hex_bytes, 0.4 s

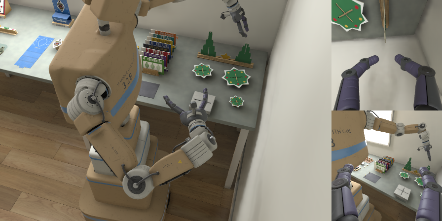R 73 903 818, -19 7 98, 98 -5 20, 126, tips 0 -74 146, 0 74 147. L 413 1067 1406, 51 85 -13, 30 -3 95, 30, tips 0 24 146, 0 -23 146. Base. Camera 1293, 0 77 64, 100 0 0

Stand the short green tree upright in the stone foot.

80080080080080080000080080080080080080095E7E49FD800800800D828007B47FA8008447FD800800800
